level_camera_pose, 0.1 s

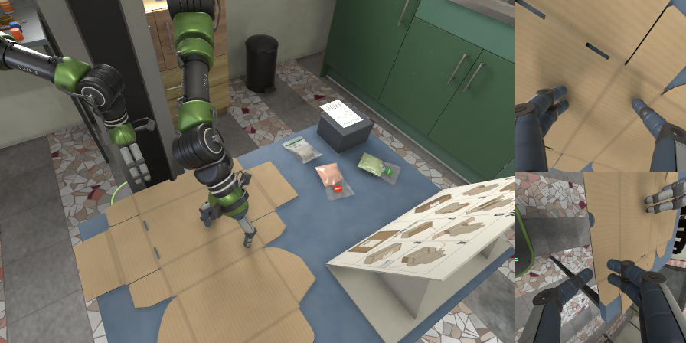R -283 602 482, 34 77 -55, 40 -64 -65, 20, tips 0 -19 146, 12 18 147, -12 17 147. L -49 621 340, -5 100 -5, 83 1 -55, 92, tips 0 55 146, 12 -54 146, -12 -53 147. Base. Camera 640, 2 77 64, 100 -3 0
R429650371534577445540436435020t500500500i500500500m500500500 L488655335495600495583501445092t500500500i500500500m500500500 B500500500

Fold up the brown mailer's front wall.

R430653370534577445540436435020m500501500 L488659337496600494584500445098t500504500i500494501
